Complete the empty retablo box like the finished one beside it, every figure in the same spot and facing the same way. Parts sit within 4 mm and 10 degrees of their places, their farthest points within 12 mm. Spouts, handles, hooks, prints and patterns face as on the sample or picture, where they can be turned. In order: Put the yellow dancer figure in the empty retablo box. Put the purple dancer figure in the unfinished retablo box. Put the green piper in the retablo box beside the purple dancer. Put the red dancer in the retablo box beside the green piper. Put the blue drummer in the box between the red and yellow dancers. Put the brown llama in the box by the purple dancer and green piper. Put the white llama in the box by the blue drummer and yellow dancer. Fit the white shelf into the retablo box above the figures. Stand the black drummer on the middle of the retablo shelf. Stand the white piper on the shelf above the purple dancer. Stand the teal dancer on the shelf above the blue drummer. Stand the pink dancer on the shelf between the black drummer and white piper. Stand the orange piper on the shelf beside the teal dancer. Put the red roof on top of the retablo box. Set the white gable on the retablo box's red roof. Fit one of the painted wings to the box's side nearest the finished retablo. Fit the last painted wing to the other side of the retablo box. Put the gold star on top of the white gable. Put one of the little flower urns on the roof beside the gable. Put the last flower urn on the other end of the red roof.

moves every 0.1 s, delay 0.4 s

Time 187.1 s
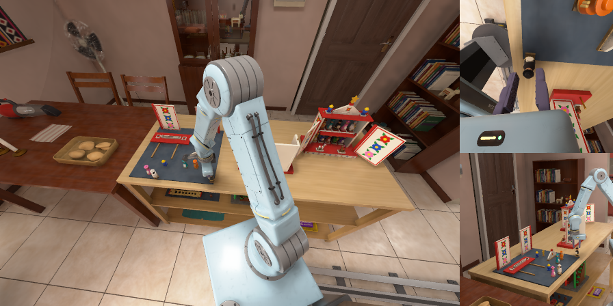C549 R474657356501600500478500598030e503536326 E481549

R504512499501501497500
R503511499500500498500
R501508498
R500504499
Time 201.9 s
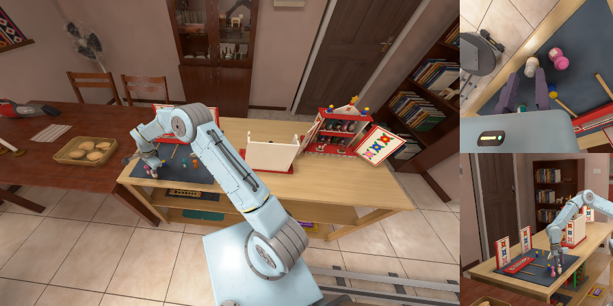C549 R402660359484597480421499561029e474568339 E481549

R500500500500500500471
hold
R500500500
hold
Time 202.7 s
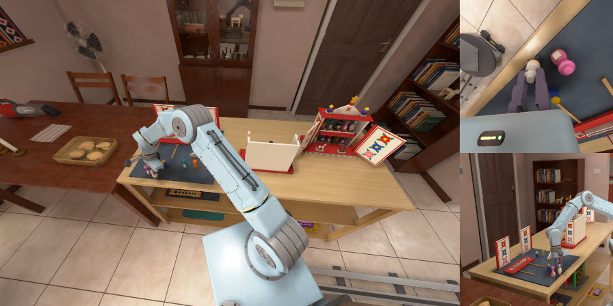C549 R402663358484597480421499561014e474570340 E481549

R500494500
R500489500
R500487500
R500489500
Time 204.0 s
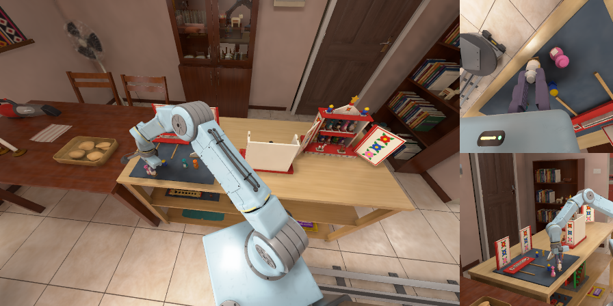C549 R402657358484597480421499561013e475567339 E481549

R527469525499508500500
R535472524499509500500e530479504
R542479520500509500500e534478503
R547485516500508500500
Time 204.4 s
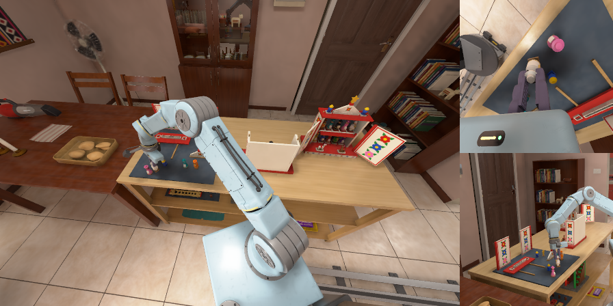C549 R407650363482596481424499566013e480562339 E481549

R549489513500508500500
R550491513500509500500
R551491513499509500500
R550492514499509500500
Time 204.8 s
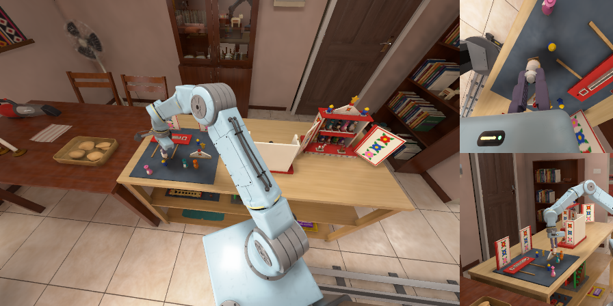C549 R421639374479596483434499575013e492553340 E481549

R550493515500510500500
R550493516500510500500
R550493516500510500500e529490497
R550494516500509499500
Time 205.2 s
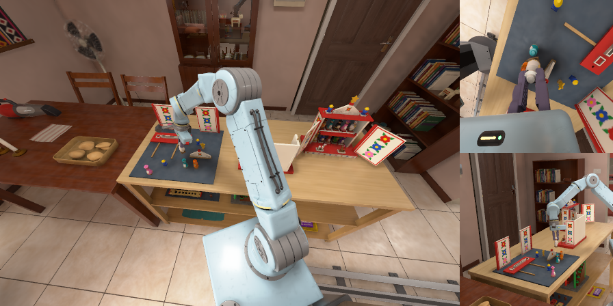C549 R443634380477596485444499583013e507544339 E481549

R550494516500509499500
R549494515499510500500
R550494516499511500500
R550494517500510500500
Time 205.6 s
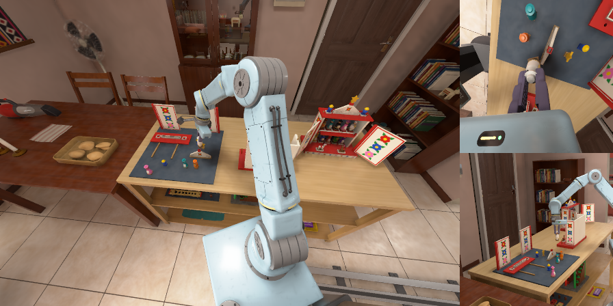C549 R465631387474596489457499590013e520539337 E481549

R549494516500510500500
R551494516500511499500
R550494517500510499500e521500500
R549494517500510499500e522502501
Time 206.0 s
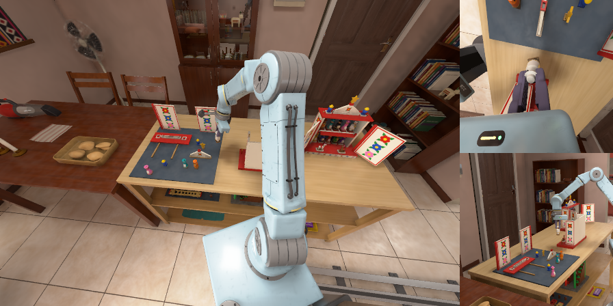C549 R487628394473596492471500596013e530536335 E481549

R548495515500511500500
R542495510500510500500
R535497505500508499500
R525500496500507499500
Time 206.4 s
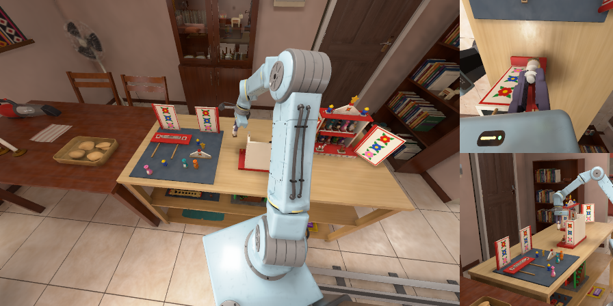C549 R509626402473596497487500599013e539535335 E481549

R515503485500506500500
R507506472500504500500
R500509463500503500500
R496509462500503500500
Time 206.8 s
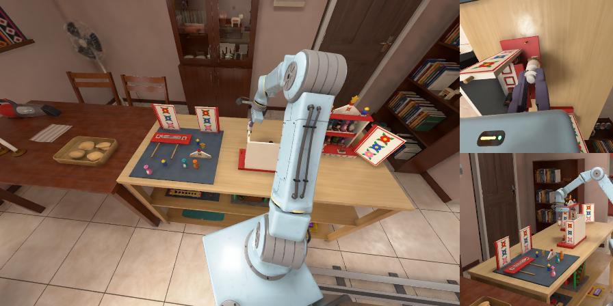C549 R528624407473596500501500600013e546536334 E481549

R496508466
R497505476499501500500
R498503485
R499502493
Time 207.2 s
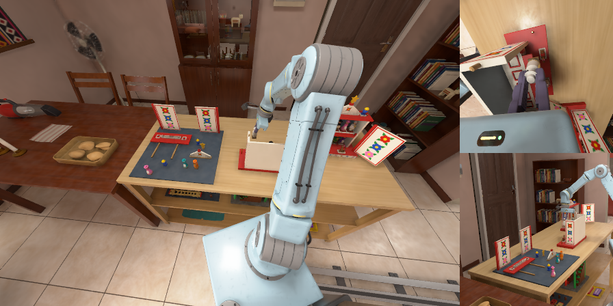C549 R532626396474596503508500600013e547531327 E481549

hold
hold
hold
hold
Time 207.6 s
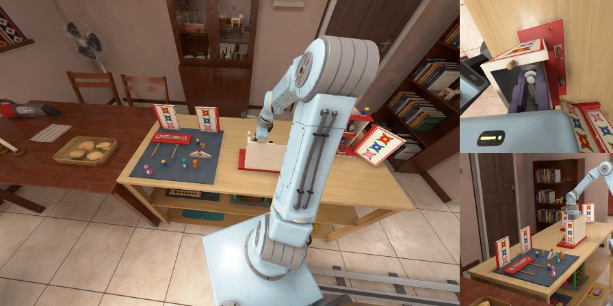C549 R530629385474596503511500599013e545527321 E481549

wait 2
R500502500500501500500
R500504500501502499500
R500507500
R500509499500501500500
R500510500
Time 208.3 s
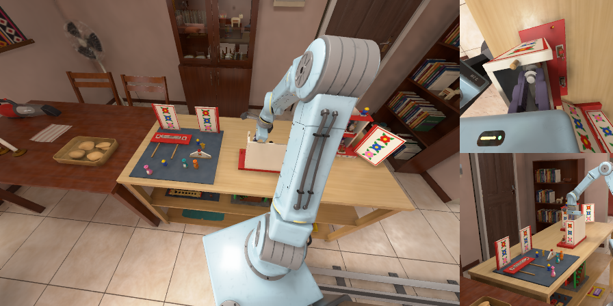C549 R530629384474596503511500599013e545527320 E481549

R500508500
R500505500
hold
hold
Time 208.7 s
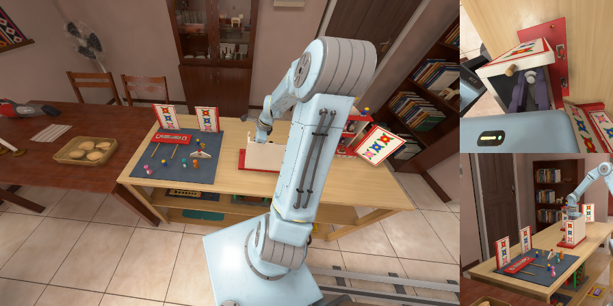C549 R530633384474597504513500599013e545528322 E481549

R500500500500500500510
R500500500500500500507
hold
hold
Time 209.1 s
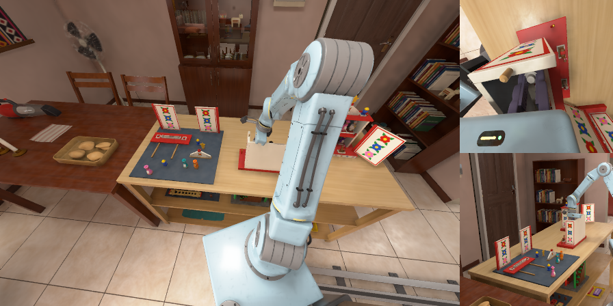C549 R530634384474597503513500599013e546528323 E481549

R500499500
R500495501
R501490501
R502484501
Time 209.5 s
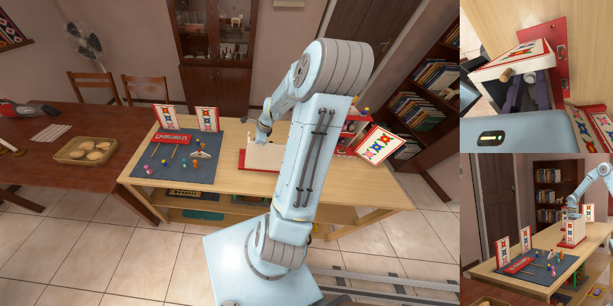C549 R530634384474597503513500599020e546528323 E481549

R502483500
R502488500
R501493500
hold
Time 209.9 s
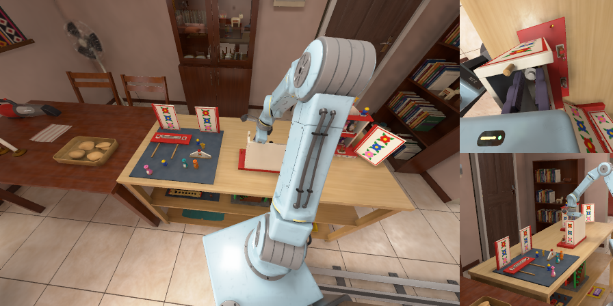C549 R531631384474597503513500599020e545528322 E481549

hold
hold
R504498503
R508495506500499500500
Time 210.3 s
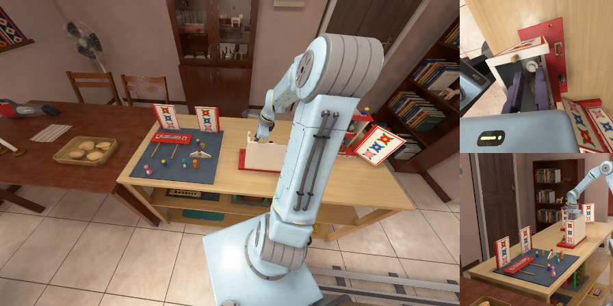C549 R531626384474597503513500599020e545526319 E481549

R507489508501496500500
R503483507501492499500
R497477505502488499500
R491474503502485499500
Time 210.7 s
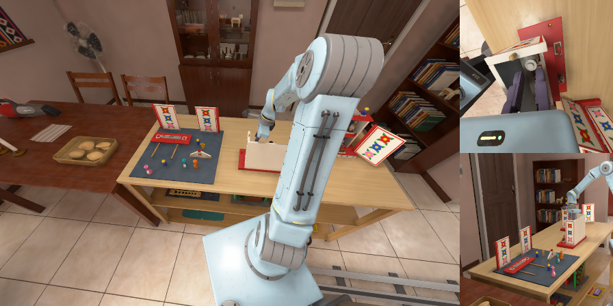C549 R532626385474597503513500599020e545526319 E481549

R487474500502484499500e499496491
R485475499502484499500
R487480498501487499500
R489486498501490499500
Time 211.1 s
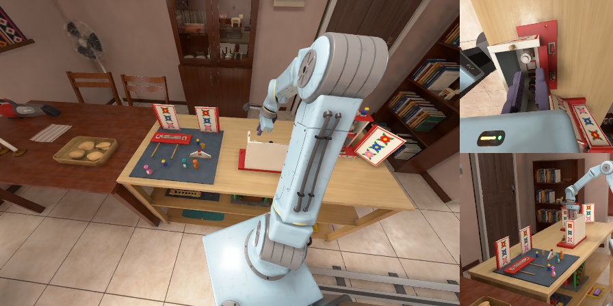C549 R533617388474597502499498600020e545526317 E481549

R491489498501492500500
R491488498501492500500
R487485498501490499500
R483483497501486499500
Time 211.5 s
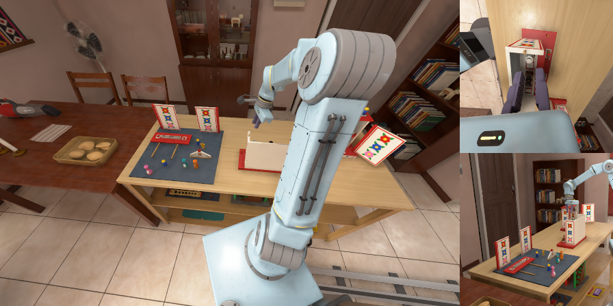C549 R527608387476597499477496597020e544524314 E481549

R481483496502484499500
R479483496502483499509
R477486495502482499500
R477490495502481499500
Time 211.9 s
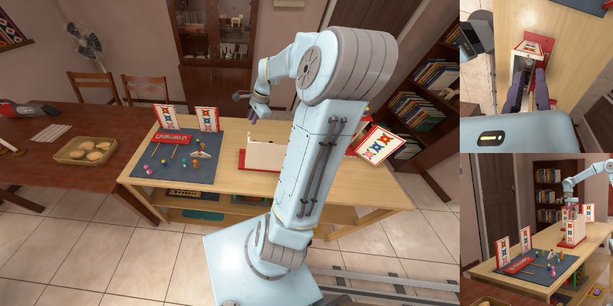C549 R522601386477597497463494593020e543523312 E481549

R478494496502482499500
R478498496502483499500
R480501496502485500500
R484503496502487500500
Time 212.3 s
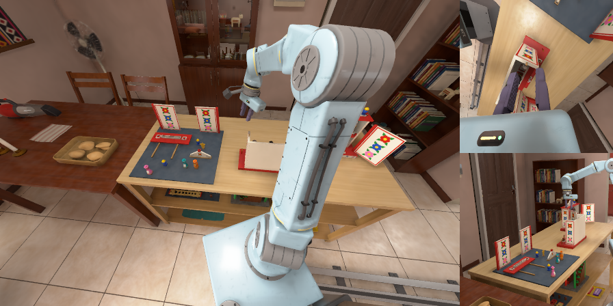C549 R512595384480598494439492579029e540522310 E481549

R488504497501490499500
R490504499501493499500
R488505498501492500500
R485507497501489500500
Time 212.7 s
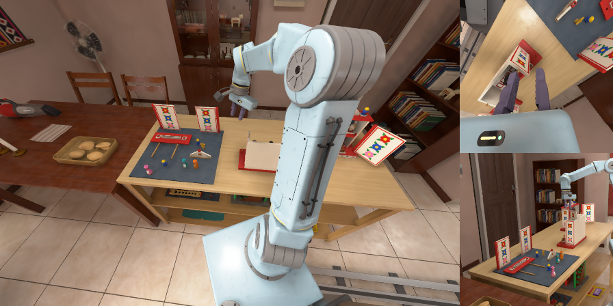C549 R503594382482598493421490561029e538522311 E481549

R480511496501486499500
R477514496502484499500
R475516496503482499500
R475517496502482499500
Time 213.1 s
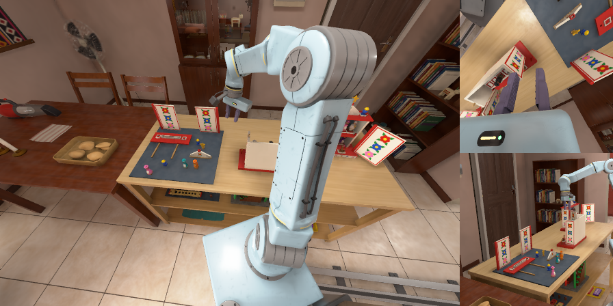C549 R498596381484598492414490549029e536523312 E481549

R475519495502482499500e495507515
R476520495502483499500
R481518496502486499500
R484515497502488499500
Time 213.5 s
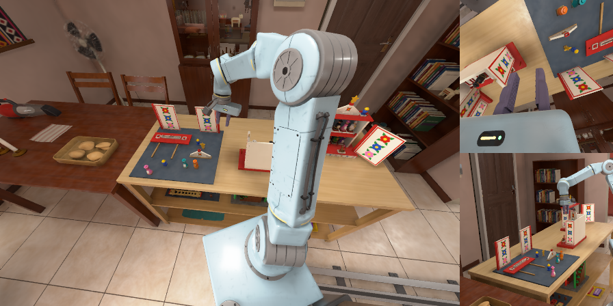C549 R488602379488599491404490525029e534525316 E481549

R488511498501491500500
R491509498501493500500
R489511498501492500500
R485515497501490499500
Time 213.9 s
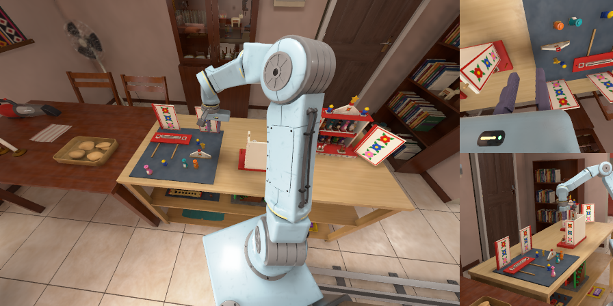C549 R478611377491599492400491501029e531528322 E481549

R480521497502487499500
R475525496502484499500
R473528495502482499500
R472528495502482499500
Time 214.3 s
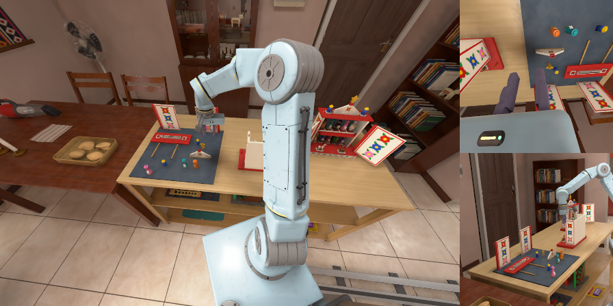C549 R473616376493599492401492488029e528530326 E481549

R473528495502483499500
R475525496503485499500
R480520497502489500500
R485515497501492500500
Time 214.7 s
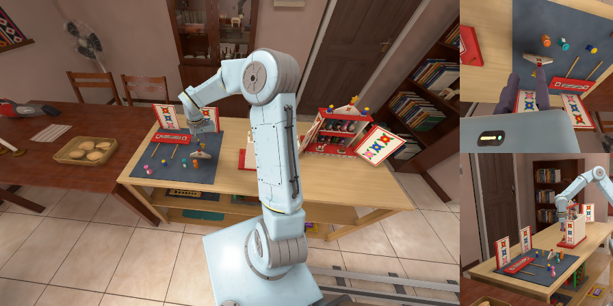C549 R462627374496600494407494464029e522535332 E481549

R488512498501493500500
R488512498501493500500
R483519497501491499500
R478526497502488499500e481519512
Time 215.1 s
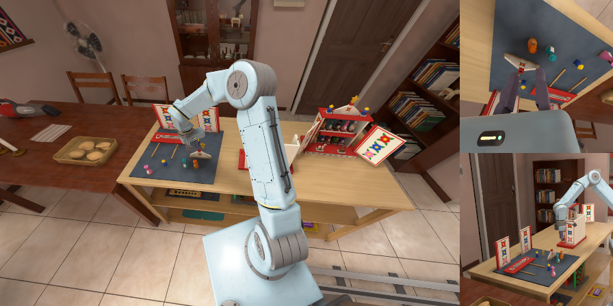C549 R452637372498600496416496445029e513541338 E481549

R477529496502488499500e480522513
R481528496501490500500
R488522498501493500500
R495515500
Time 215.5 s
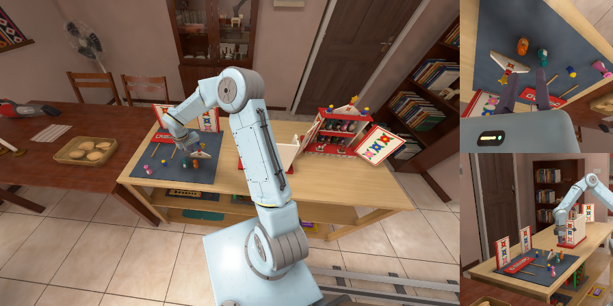C549 R446645371500600497424498435029e508546341 E481549

R499507499
hold
hold
hold
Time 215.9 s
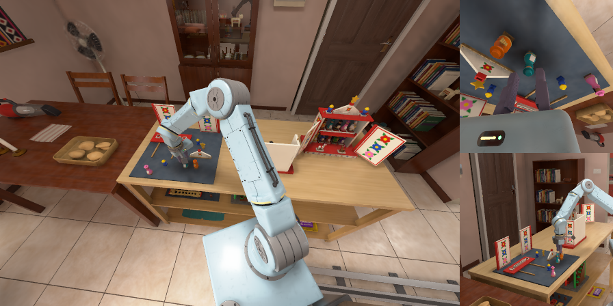C549 R439655369500600499434499425029e500555346 E481549

R500500501
hold
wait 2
R499501503
R498503507
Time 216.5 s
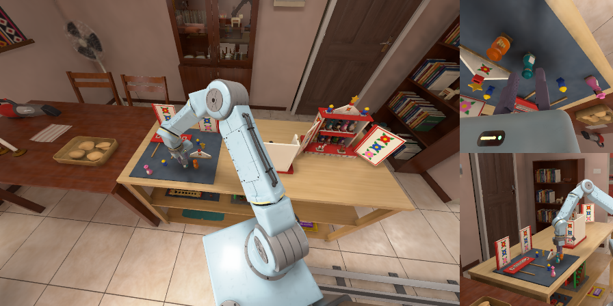C549 R439657369500600499434499425029e499555347 E481549

R498507510
R498509511500501500500
R499511507
R500512502
R501510501
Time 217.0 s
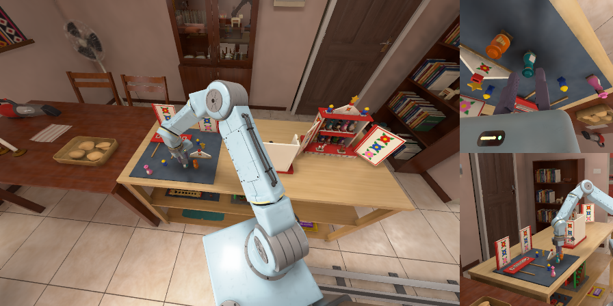C549 R438657371500600499434499425029e499557347 E481549

R501507502
hold
hold
R500501500500500500471
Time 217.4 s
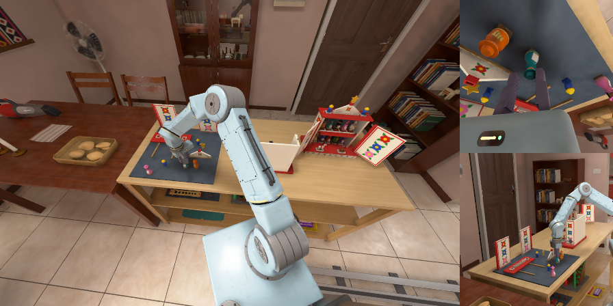C549 R438662374500600499433499426029e497560350 E481549

hold
hold
hold
hold
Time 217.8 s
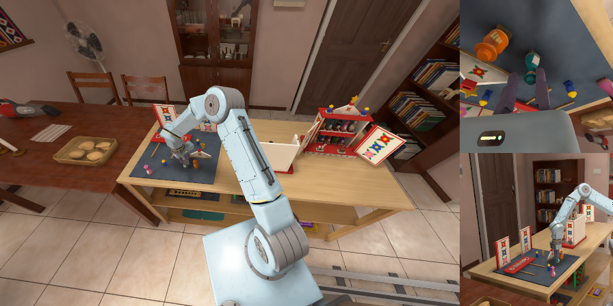C549 R438664374500600499433499426029e497561350 E481549

hold
R500499500
R500496500
R500492500
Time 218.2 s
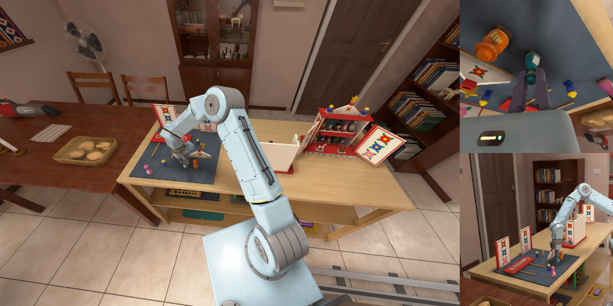C549 R438664374500600499433499426014e497561350 E481549

R500488500
R500488500
R500490500
R500493500
